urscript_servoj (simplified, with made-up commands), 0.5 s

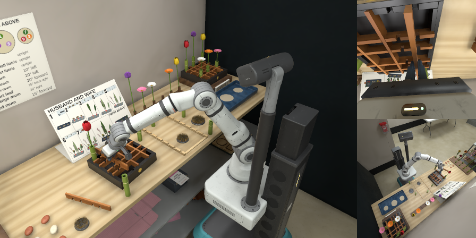R joints -54 29 86 -27 49 -116, 502 480 98, 46 5 -89, -9 100 1, 7. Torso joints 296. Base. Camera -425 988 1034, 56 -59 -58, -74 -67 -2
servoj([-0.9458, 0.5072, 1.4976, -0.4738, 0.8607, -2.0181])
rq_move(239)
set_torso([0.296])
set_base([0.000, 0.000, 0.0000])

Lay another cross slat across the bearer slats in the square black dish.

servoj([-0.9563, 0.5403, 1.4669, -0.4868, 0.8715, -2.0051])
rq_move(255)
set_base([0.000, 0.000, 0.0003])
